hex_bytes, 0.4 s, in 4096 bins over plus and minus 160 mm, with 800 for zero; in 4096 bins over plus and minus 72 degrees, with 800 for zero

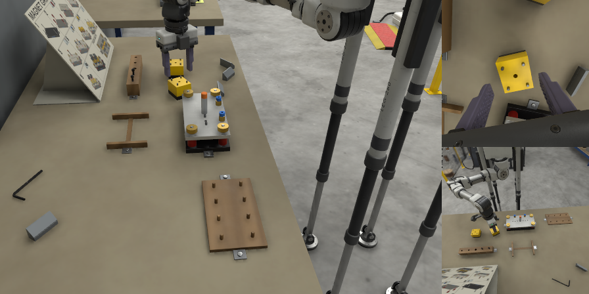R -116 524 1125, 0 100 0, 83 0 56, 64. Base. Camera 608, 1 58 81, 100 -2 0

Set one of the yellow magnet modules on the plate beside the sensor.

7FF7FF9878008008006C1800800800
